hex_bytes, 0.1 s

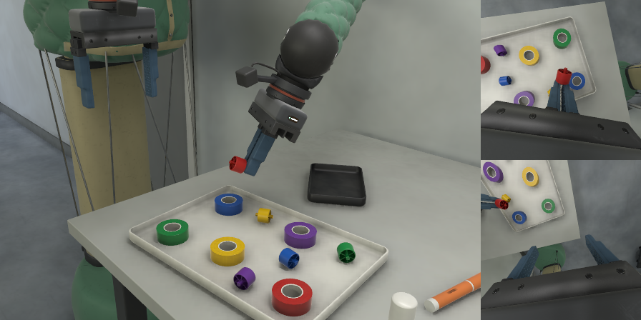R -178 156 652, 0 100 1, -76 0 -65, 92. L 18 282 675, -43 90 -10, -28 -3 96, 5. Camera 392, 0 37 93, 100 0 0

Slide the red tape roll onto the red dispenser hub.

9187B287B7FF7FD84D3027DF81C7A17E38D2856FF9
